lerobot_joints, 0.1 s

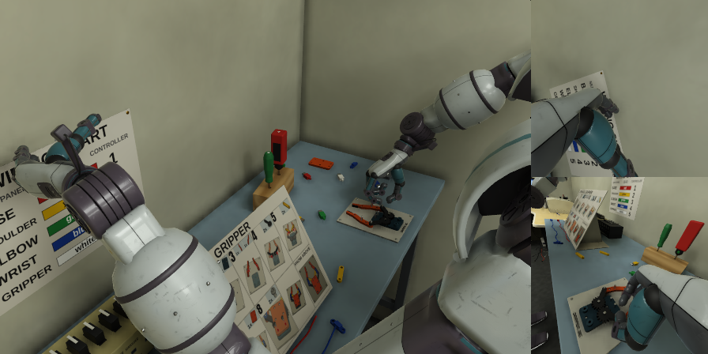R joints 67 88 -101 96 146 -38 -71, 401 -520 42, -22 27 -94, 77 64 1, 3, tips 24 41 134, 27 75 135, 9 54 92. L joints 36 10 10 114 33 -67 98, 781 247 496, 64 -77 9, -72 -55 43, 119, tips 21 14 152, 30 -130 154, 6 -130 154. Torso joints 561. Base. Camera 83 677 868, 45 -72 -52, -85 -53 0
{"right_j1.pos": 66.7, "right_j2.pos": 88.4, "right_j3.pos": -100.8, "right_j4.pos": 95.5, "right_j5.pos": 145.6, "right_j6.pos": -38.4, "right_j7.pos": -70.8, "right_grip.pos": 2, "right_thumb_x.pos": 23.8, "right_thumb_y.pos": 41.4, "right_thumb_z.pos": 133.5, "right_index_x.pos": 26.6, "right_index_y.pos": 75.1, "right_index_z.pos": 135.1, "right_middle_x.pos": 9.0, "right_middle_y.pos": 54.2, "right_middle_z.pos": 92.2, "left_j1.pos": 36.5, "left_j2.pos": 10.1, "left_j3.pos": 9.9, "left_j4.pos": 114.2, "left_j5.pos": 33.2, "left_j6.pos": -67.3, "left_j7.pos": 98.1, "left_grip.pos": 100, "left_thumb_x.pos": 21.4, "left_thumb_y.pos": 13.5, "left_thumb_z.pos": 151.9, "left_index_x.pos": 29.9, "left_index_y.pos": -129.6, "left_index_z.pos": 153.6, "left_middle_x.pos": 5.8, "left_middle_y.pos": -130.1, "left_middle_z.pos": 154.5, "t1.pos": 561.3, "forward.pos": 0.0, "left.pos": 0.0, "turn_left.pos": 0.0}

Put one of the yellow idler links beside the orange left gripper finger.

{"right_j1.pos": 67.3, "right_j2.pos": 89.1, "right_j3.pos": -99.8, "right_j4.pos": 98.0, "right_j5.pos": 143.6, "right_j6.pos": -37.3, "right_j7.pos": -67.3, "right_grip.pos": 9, "right_thumb_x.pos": 23.9, "right_thumb_y.pos": 34.8, "right_thumb_z.pos": 133.5, "right_index_x.pos": 25.5, "right_index_y.pos": 81.3, "right_index_z.pos": 135.1, "right_middle_x.pos": 9.0, "right_middle_y.pos": 54.9, "right_middle_z.pos": 91.5, "left_j1.pos": 36.5, "left_j2.pos": 10.1, "left_j3.pos": 9.9, "left_j4.pos": 114.2, "left_j5.pos": 33.2, "left_j6.pos": -67.3, "left_j7.pos": 98.1, "left_grip.pos": 100, "left_thumb_x.pos": 21.3, "left_thumb_y.pos": 13.5, "left_thumb_z.pos": 151.9, "left_index_x.pos": 29.9, "left_index_y.pos": -129.5, "left_index_z.pos": 153.6, "left_middle_x.pos": 5.8, "left_middle_y.pos": -130.1, "left_middle_z.pos": 154.5, "t1.pos": 561.3, "forward.pos": -0.2, "left.pos": 0.0, "turn_left.pos": 0.0}
